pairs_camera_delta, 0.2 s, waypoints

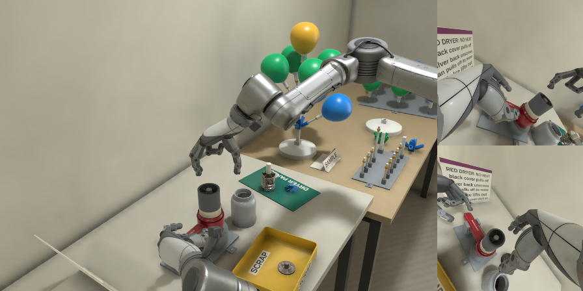R -2 63 999, 5 89 46, -99 -3 15, 81, tips 11 2 134, 25 100 135, 6 100 136, -11 43 71. L -64 194 895, 28 -13 95, 96 10 -27, 30, tips 13 -19 134, 16 -82 135, 7 -47 81, -11 -43 72. Base. Camera 735, -4 -89 -46

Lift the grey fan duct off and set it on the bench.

R: position x=-21 y=+21 z=-11 rotation rx=+0.7 ry=+3.8 rz=+2.5 grip=+1 thumb thumb_x=+0 thumb_y=-1 thumb_z=+0 ring ring_x=+0 ring_y=+0 ring_z=+0 | L: position x=+0 y=+0 z=-1 rotation rx=+0.0 ry=+0.0 rz=+0.1 grip=+1 thumb thumb_x=+0 thumb_y=+0 thumb_z=+0 index index_x=+0 index_y=+0 index_z=+0 middle middle_x=+0 middle_y=+0 middle_z=+0 ring ring_x=+0 ring_y=+0 ring_z=+0 | base forward=+0 left=+0 turn_left=+0.0
